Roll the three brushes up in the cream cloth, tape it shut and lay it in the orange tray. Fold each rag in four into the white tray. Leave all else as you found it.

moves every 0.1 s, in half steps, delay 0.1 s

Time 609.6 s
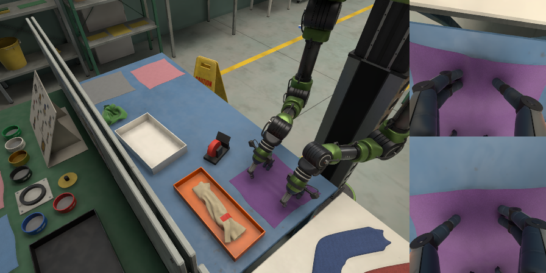C546 R556728419500600500581500558066t500460646i512544647m488544647e610691503 L582728383500600500421500439052t500535645i512465646m488465646e675691422

R501484502i500497500m500498500 L503482501t500496499i500502500m500502500
R501484502i500495500m500495500 L501484502t500488498i500509499m500509499
R501488502t500503500i500498500m500498500 L500488500t500499500i500502500m500501500
R501492502t500505500i500491500m500491500 L501492502t500500501i500504500m500504500
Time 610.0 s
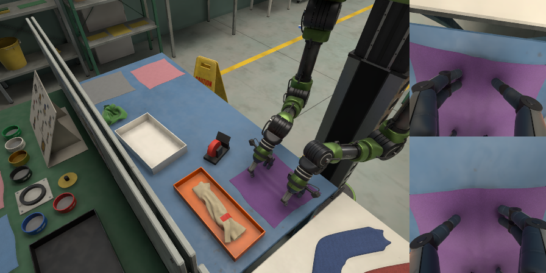C546 R556726419500600500581500558066t500460646i512543647m488544647e610691503 L582726383500600500421500439048t500531645i512466646m488466646e675691422

R501494502 Lt500497500i500503500m500503500
Rt500505500i500489500m500489500 L501494502t500499500i500501500m500501500
R503494501t500505500i500495500m500493500 L501494502t500497500i500502500m500502500
Rt500505500i500495500m500495500 Lt500492498i500507499m500507499
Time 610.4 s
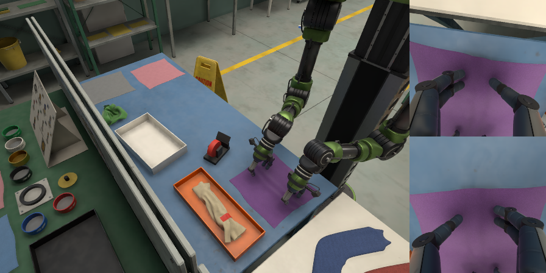C546 R556725419500600500581500558055t500464646i512536647m488536647e610691503 L582725383500600500421500439042t500529645i512470646m488469646e675691422

R500494500t500505500i500495500m500495500 L500494500t500499500i500504500m500504500
R500494500t500505500i500495500m500495500 Li500501500m500501500
Rt500501500i500499500m500499500 L503494501t500496500i500503500m500503500
Rt500508498i500494499m500494499 L503496501t500501501i500500501m500500501
